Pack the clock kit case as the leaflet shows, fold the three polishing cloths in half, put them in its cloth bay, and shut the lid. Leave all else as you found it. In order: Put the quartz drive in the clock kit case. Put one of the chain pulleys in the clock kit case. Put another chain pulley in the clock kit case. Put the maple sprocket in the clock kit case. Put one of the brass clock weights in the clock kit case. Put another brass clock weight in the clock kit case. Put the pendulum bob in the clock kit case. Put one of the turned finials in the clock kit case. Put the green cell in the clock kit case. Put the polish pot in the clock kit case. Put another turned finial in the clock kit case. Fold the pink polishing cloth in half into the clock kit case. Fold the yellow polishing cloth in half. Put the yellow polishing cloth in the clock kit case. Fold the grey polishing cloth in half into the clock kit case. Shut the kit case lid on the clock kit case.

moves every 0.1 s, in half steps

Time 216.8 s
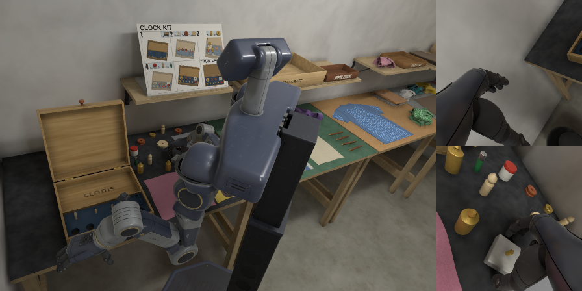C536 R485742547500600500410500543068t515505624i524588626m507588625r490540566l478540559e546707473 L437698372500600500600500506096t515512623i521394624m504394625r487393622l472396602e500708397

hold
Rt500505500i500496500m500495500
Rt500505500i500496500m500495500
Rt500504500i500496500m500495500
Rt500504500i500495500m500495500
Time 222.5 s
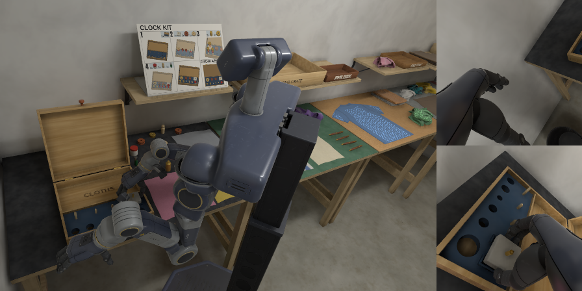C536 R446734467499600500414499448048t516514624i524578625m506577625r490543556l478542551e537706505 L437698372500600500600500506096t515512623i521394624m504394625r487393622l472396602e500708397

R502508500t500515498
R502510500
hold
hold
hold
R504504501
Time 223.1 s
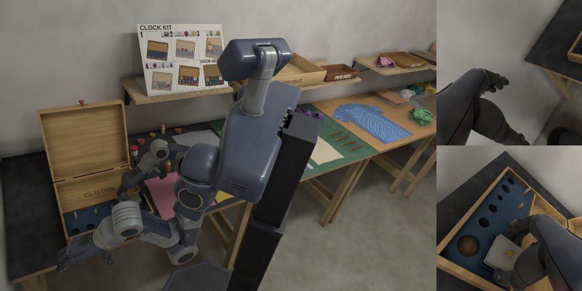C536 R446734467499600500414499448048t516514624i524577625m506577625r490543556l478542551e538707505 L437699372500600500600500506096t515512623i521394624m504394625r487393622l472396602e500708397

R504500501500498498500
R504498501
R502494500
hold
R502496500500498500500
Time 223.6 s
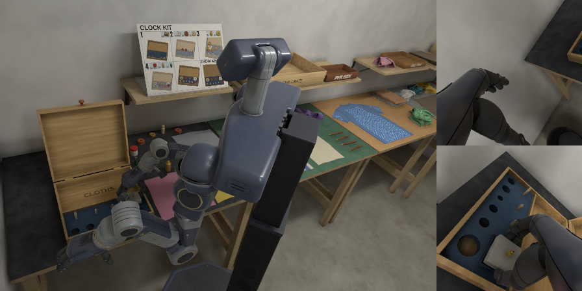C536 R446734467500600500415500448048t516514624i524578625m506577625r490543556l478542551e537706505 L437698372500600500600500506096t515512623i521394624m504394625r487393622l472396602e500708397

Rt499516498m500493498
hold
hold
R502500500
R502502500
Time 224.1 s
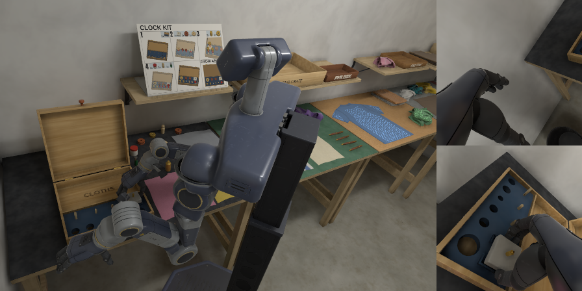C536 R446734467500600500415500447048t514514624i524577625m506577625r490543556l478542551e537706506 L437698372500600500600500506096t515512623i521394624m504394625r487393622l472396602e500708397

R502504500
R502506500
R502506500
R502506500t502515498
hold
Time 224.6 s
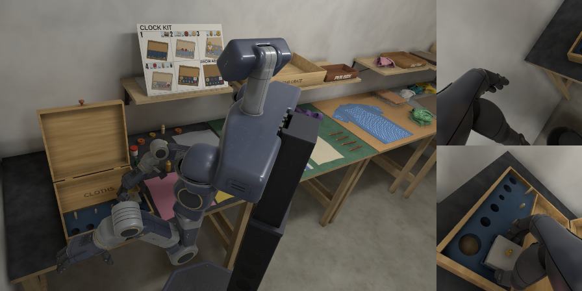C536 R446735467500600500415500447048t515514624i524578625m506577625r490543556l478542551e537706505 L437699372500600501600500506096t515512623i521394624m504394625r487393622l472396602e500708397

R502504502
hold
R502504500
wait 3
R504504501500502500500
R504504499
R504504499500502500500
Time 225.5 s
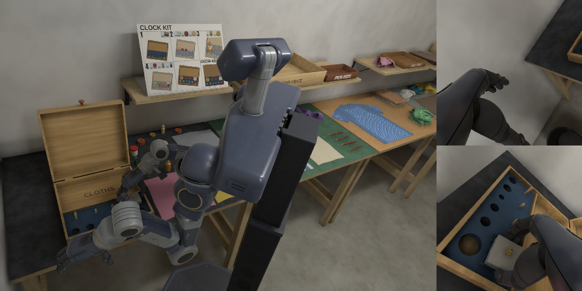C536 R447735467500600500415500448048t515515624i524578625m506578625r490543556l478542551e538707505 L437699372500600500600500506096t515512623i521394624m504394625r487393622l472396602e500708397

hold
hold
R502500498
R502496498
hold
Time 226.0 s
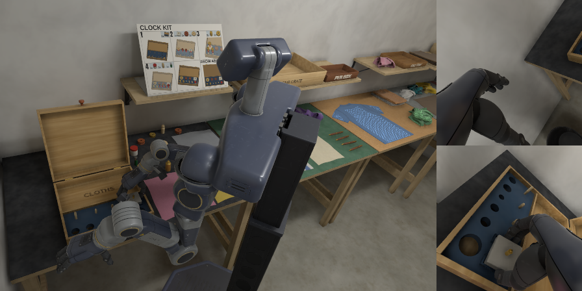C536 R447735466500600501415500448048t515514624i524578625m506578625r490543556l478542551e538707505 L437699372500600500600500506096t515512623i521394624m504394625r487393622l472396602e500708397

hold
R502500500
R502500500
R502502500
R502502500
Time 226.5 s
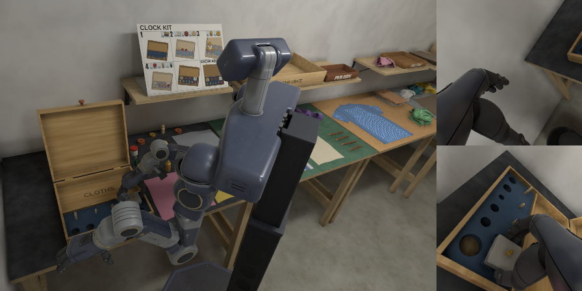C536 R447735466500600500415500448048t515514624i524578625m506578625r490543556l478542551e538707504 L437698372500600500600500506096t515512623i521394624m504394625r487393622l472396602e500708397

hold
hold
R502500500t501508500i499496500m500496500
R502496500t500501500i500499500m500499500
Rt500499500i500502500m500502500
Rt500498500i500503500m500503500
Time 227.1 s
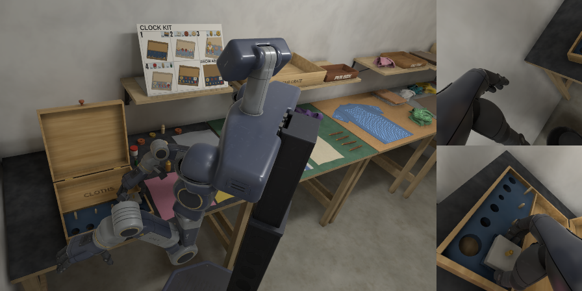C536 R447735467500600500415500448052t515512624i524579625m506579625r490543556l478542551e538707505 L437699372500600500600500506096t515512623i521394624m504394625r487393622l472396602e500708397

Rt500497500i500504500m500504500
Rt500496500i500504500m500504500
Rt500497500r500498502l500499502
Ri500502500m500502500r500497504l500499503
Rr500498507l501498506
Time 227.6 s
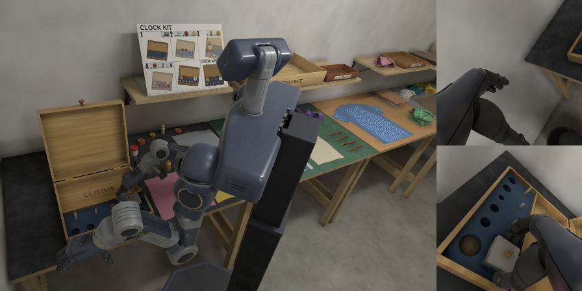C536 R447735466500600500415500448060t515509624i524584625m506584625r490541559l478541553e538707505 L437698372500600500600500506096t515512623i521394624m504394625r487393622l472396602e500708397

Rm500501500r500500505l500499504
R502498500r500500503
R502488500r500500502l500500502
R502476500t500501500r500500502
R502462500r500500502
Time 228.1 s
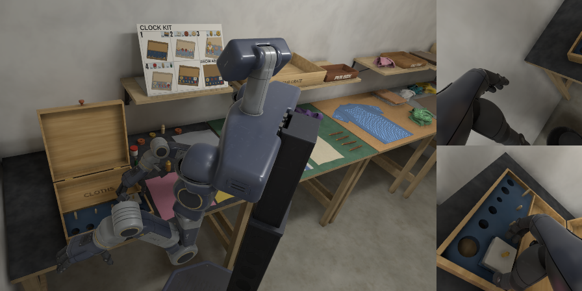C536 R447731466500600500415500448060t515509624i524584625m506584625r490541564l478540557e537706506 L437699372500600500600500506096t515512623i521394624m504394625r487393622l472396602e500708397

R502454500r500500502l501500502
R502454500
R502460500e476488525
R502470500l500499501
R502480500
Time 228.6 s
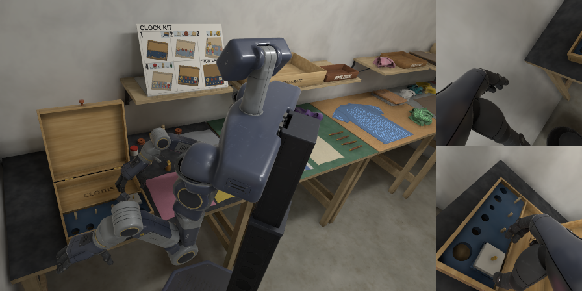C536 R447721467500600500415500448060t515509624i524584625m506584625r490541566l479539559e531704511 L437699372500600500600500506096t515512623i521394624m504394625r487393622l472396602e500708397

R502488498
hold
hold
hold
R507500509500506500500t500503500i500498500m500499500
R511498520500514500500t500508500i499496500m500496500r500500499l500501498
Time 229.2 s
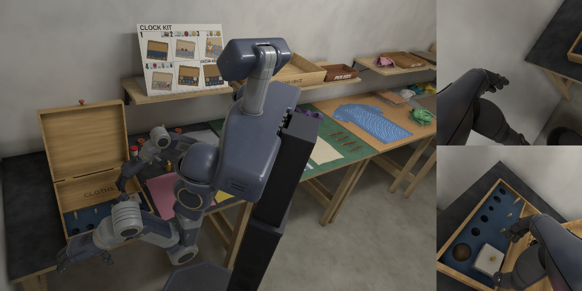C536 R447720467500600500414500450059t515510624i524584625m506584625r490541566l478539560e531704511 L437699372500600500600500506096t515512623i521394624m504394625r487393622l472396602e500708397

R518496529500522500500t500503500i500498500m500499500r500499500l501500500
R522496538500526500500t500507500i500496500m500496500r500500499l501500499
R524496542500530500500t500497500i500501500m499500500r500500501l500500501
R523496546500532500500m499500500
R523498546500530500500m500501500
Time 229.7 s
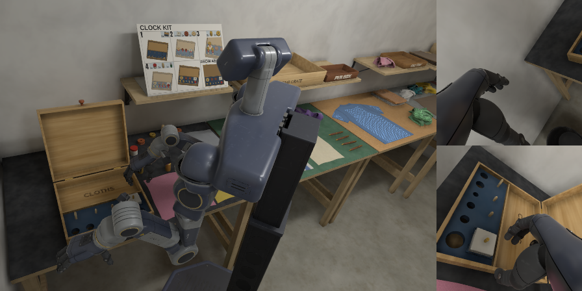C536 R452719477500600500404500473052t515514624i524581625m506581625r490540566l479539559e541707501 L437698372500600500600500506096t515512623i521394624m504394625r487393622l472396602e500708397

R523498546500530500500
R523496546502532500500
R526496544502532498500
R526496544500532498500
R523496546500532500500
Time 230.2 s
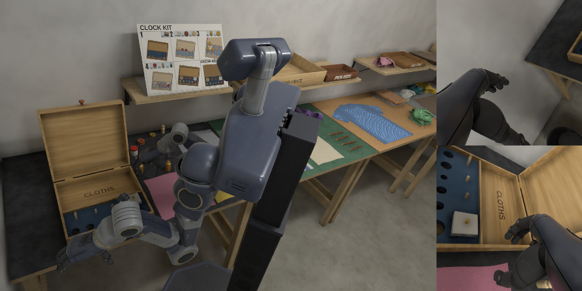C536 R458718490500600499400500502055t515512624i524582625m506582625r490540566l478539560e549708488 L437699372500600500600500506096t515512623i521394624m504394625r487393622l472396602e500708397

R523496546502532500500
R523498546502532500500
R521498546500530500500
R519498547500530500500
R515502557500532500500
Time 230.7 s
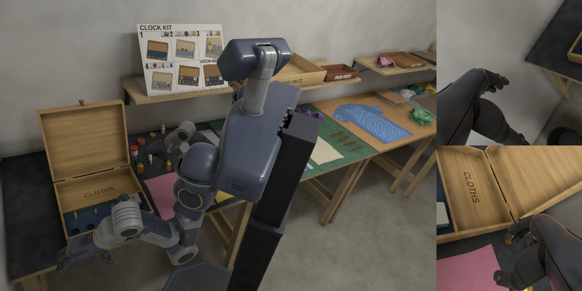C536 R464718503500600499405500532055t515512624i524582625m506582625r490540566l478539560e553708480 L437699372500600500600500506096t515512623i521394624m504394625r487393622l472396602e500708397

R512506569502532500500
R506510580502530498500
R501512585500528500500
R498514589500530500500
R496516588500530500500
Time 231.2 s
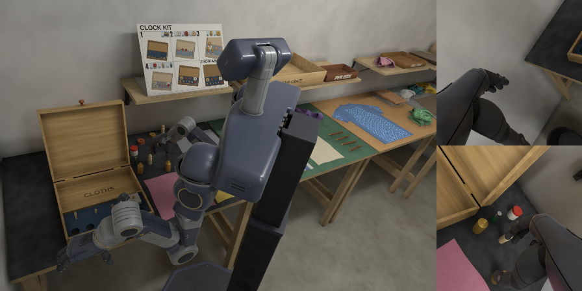C536 R465721524500600500418500557055t515512624i524582625m506582625r490540566l478539560e549708486 L437699372500600500600500506096t515512623i521394624m504394625r487393622l472396602e500708397

R494516588500530500500
R491518588502528500500e487498561
R481526582502522500500
R472532577500514500500
R461536569500508502500
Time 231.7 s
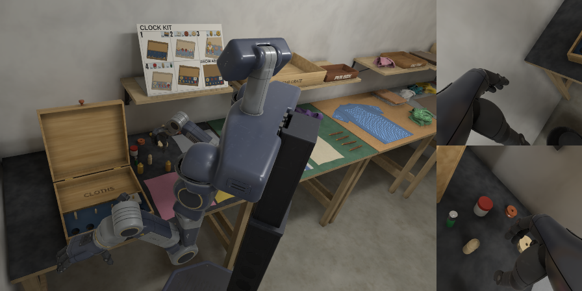C536 R460728547501600499433501574055t515512624i524582625m506582625r490540566l478539560e545707502 L437698372500600500600500506096t515512623i521394624m504394625r487393622l472396602e500708397

R454538564502504502500
R450534561502502500500
R444526558502502500500
R438518559
R437510557
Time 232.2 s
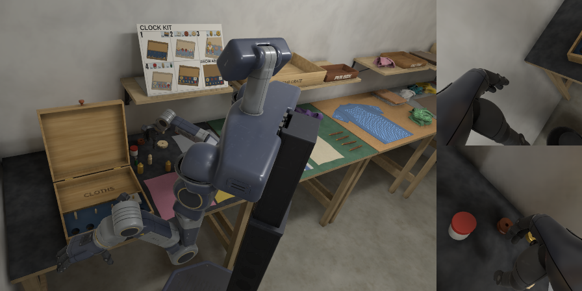C536 R446736565501600500435501576055t515512624i524582625m506582625r490540566l478539560e535701520 L437698372500600500600500506096t515512623i521394624m504394625r487393622l472396602e500708397

R444504548
R453502539e461468541
R465500529
R477500519
R487498508
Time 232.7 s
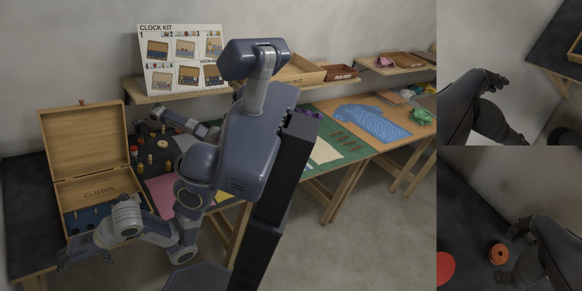C536 R434737575500600500435500576055t515512624i524582625m506582625r490540566l478539560e525693529 L437698372500600500600500506096t515512623i521394624m504394625r487393622l472396602e500708397

hold
hold
hold
R502510498
R502520498
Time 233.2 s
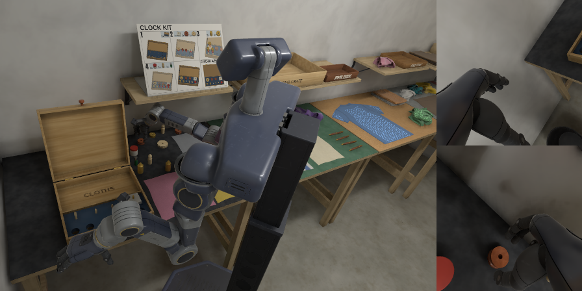C536 R433738576500600500435500576055t515512624i524582625m506582625r490540566l478539560e525693529 L437698372500600500600500506096t515512623i521394624m504394625r487393622l472396602e500708397

R502524498
R500522498
R500514498
hold
hold
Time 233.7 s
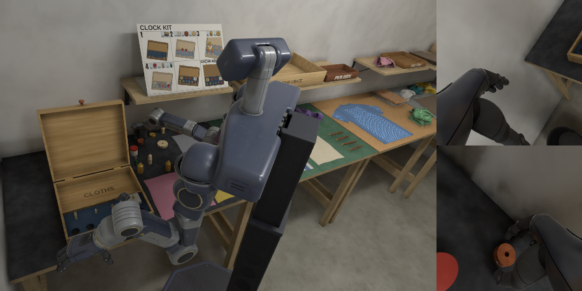C536 R433743576500600500435500576055t515512624i524582625m506582625r490540566l478539560e525694529 L437698372500600500600500506096t515512623i521394624m504394625r487393622l472396602e500708397

hold
Rt500506500i500495500m500495500
hold
Ri500495500m500495500
Rt500504500i500495500m500495500
Rt500504500i500495500m500495500
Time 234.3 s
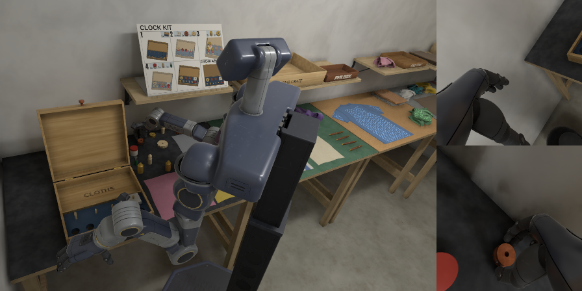C536 R433743576500600500435500576042t515518624i524575625m506575625r490540566l478539560e525694529 L437698372500600500600500506096t515512623i521394624m504394625r487393622l472396602e500708397

Ri500495500m500495500
Rt500504500i500495500m500495500
Rt500504500i500495500m500495500
Rt500504500i500495500m500495500
Rt500499500i500501500m500495500
Rt500505499i500498499m500499499
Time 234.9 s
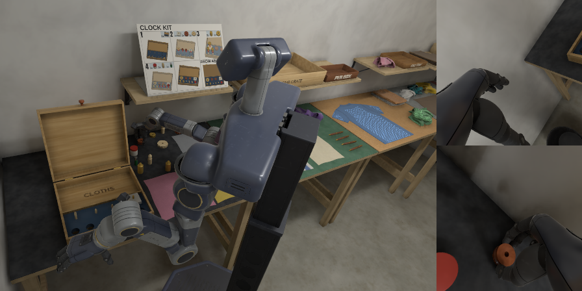C536 R433743576500600500435500576033t515520625i524570626m506567626r490540566l478539560e525694529 L437698372500600500600500506096t515512623i521394624m504394625r487393622l472396602e500708397

Rt501511498i499496499m500497499r500500498l501500498
Rt501513497i499495499m500497498r500500497
Rt501509498l501501497
Rt500509498r500500497
Ri500494499r500500497l501500498
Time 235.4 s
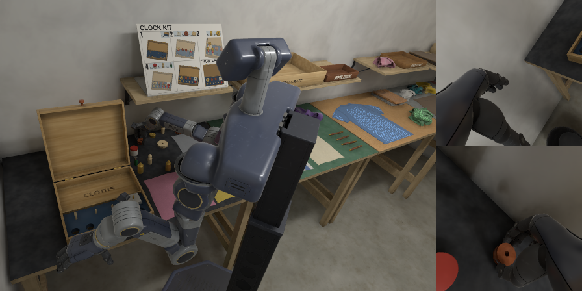C536 R433743576500600500435500576031t515523624i523570625m506568625r490540563l479540557e525694529 L437698372500600500600500506096t515512623i521394624m504394625r487393622l472396602e500708397

Rl500500498
Rr500500497l500500498
hold
R502490498t501510498r500501497l500501498
R505474497
